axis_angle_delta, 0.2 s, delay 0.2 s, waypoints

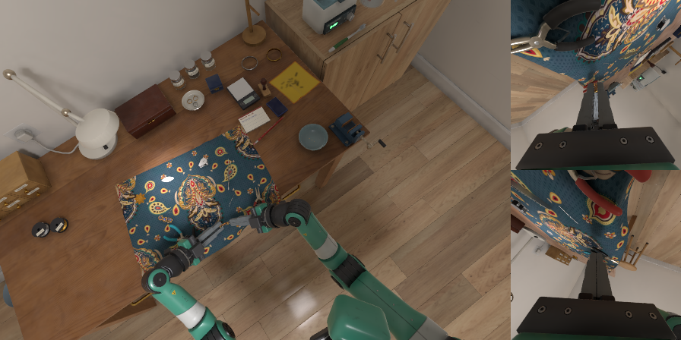R 534 88 805, 38 73 -57, -91 17 -38, 0. L 544 140 809, 29 -78 -55, 86 -4 51, 6. Base. Camera 359 4 1697, 32 -7 -95, -47 -88 -10

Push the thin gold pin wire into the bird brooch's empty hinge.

right position: 0.0 -0.3 -0.1; rotation: 0.71 0.54 0.45 0.5
left position: 0.0 -0.4 -0.1; rotation: -0.48 0.72 -0.50 0.7; gripper: 0.3
base: 0.0 0.0 0.0
